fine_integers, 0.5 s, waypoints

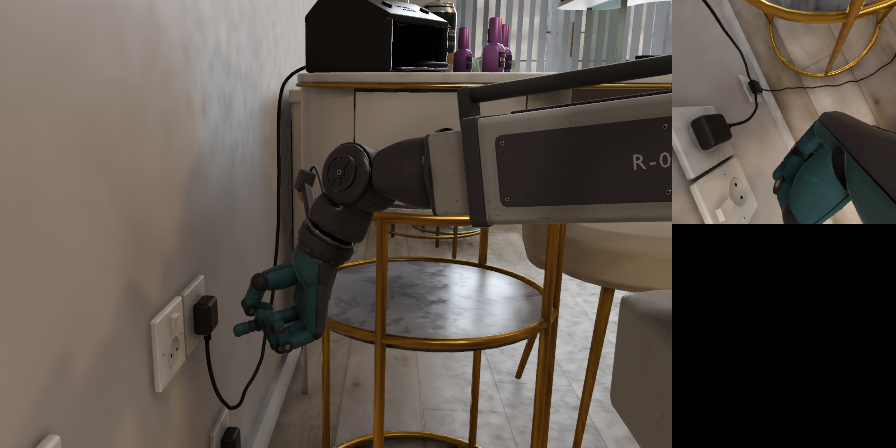R 323 561 467, -23 86 -45, 38 -34 -86, 0, tips 22 45 80, 18 50 119, 6 37 86, -9 31 78, -19 32 71. Camera -346 390 750, 97 9 -22, 9 -100 0
32339,56082,46691,-19609,-5499,-160,0,2179,4488,8018,1773,4957,11920,636,3670,8641,-892,3120,7791,-1938,3179,7076

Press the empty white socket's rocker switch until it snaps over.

32823,53194,46518,-19909,-5553,408,0,2252,4503,8000,1772,4975,11931,628,3650,8714,-899,3097,7794,-1907,3181,7070
